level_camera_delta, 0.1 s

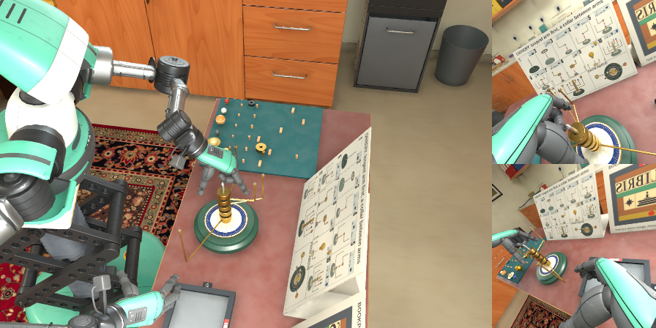R -233 946 519, -14 48 87, 96 27 1, 96, tips 15 -12 123, 21 106 124, 4 106 125, -13 107 122, -28 104 102. L -77 958 769, 1 99 -14, -100 1 2, 71, tips 15 12 123, 15 -105 124, 7 -44 74, -10 -41 64, -21 -40 57. Base. Camera 1869, -2 74 67, 100 2 0

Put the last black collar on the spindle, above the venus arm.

R500500500t500500500i500500500r500500500 L501492509500500500489t500488501i500508501m500500500r500501502l500501502 B500500500
